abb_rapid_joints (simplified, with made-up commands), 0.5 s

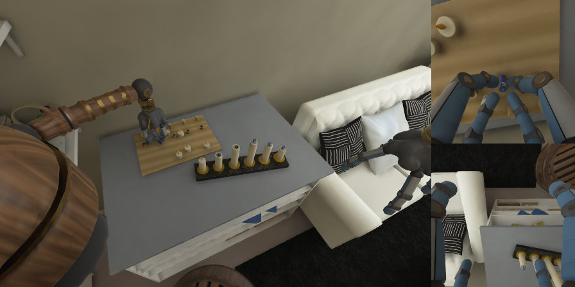R joints 68 98 -93 120 95 -83 -38, 584 -338 279, 2 -1 -100, 0 100 -1, 195, tips 0 -110 179, 109 0 179, 0 109 179, -109 0 179. L joints 78 73 -98 95 72 -83 7, 613 550 66, 0 0 -100, -97 22 0, 27, tips 0 23 179, 23 0 179, 0 -23 179, -23 0 179. Torso joints 387. Base. Head 22 50. Camera 108 30 807, 59 24 -77, 37 -93 0
T_ROB_R: MoveAbsJ [67.5,97.9,-92.7,119.8,94.5,-83.4,-37.9], v10, fine, tool0;
T_ROB_R: g_MoveTo 195.4;
T_ROB_R: Set_thumb [0.0,-109.6,178.9];
T_ROB_R: Set_index [109.4,0.0,179.0];
T_ROB_R: Set_middle [0.0,109.4,179.0];
T_ROB_R: Set_ring [-109.4,0.0,179.0];
T_ROB_L: MoveAbsJ [77.8,73.1,-98.2,95.2,72.4,-83.5,6.6], v10, fine, tool0;
T_ROB_L: g_MoveTo 26.6;
T_ROB_L: Set_thumb [0.0,23.1,178.7];
T_ROB_L: Set_index [23.3,0.3,178.8];
T_ROB_L: Set_middle [-0.3,-23.1,178.7];
T_ROB_L: Set_ring [-23.0,0.2,178.8];
Set_torso [386.7];
Set_base [0.0,0.0,0.0];
Set_head [22.0,50.1];

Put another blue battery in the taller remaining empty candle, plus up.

T_ROB_L: MoveAbsJ [77.8,72.6,-98.8,94.6,71.7,-82.7,6.4], v20, fine, tool0;
T_ROB_L: g_MoveTo 8.4;
T_ROB_L: Set_thumb [0.0,13.3,178.7];
T_ROB_L: Set_index [13.9,0.3,178.9];
T_ROB_L: Set_middle [-0.3,-13.7,178.8];
T_ROB_L: Set_ring [-13.6,0.2,178.9];
Set_base [0.0,0.2,0.0];
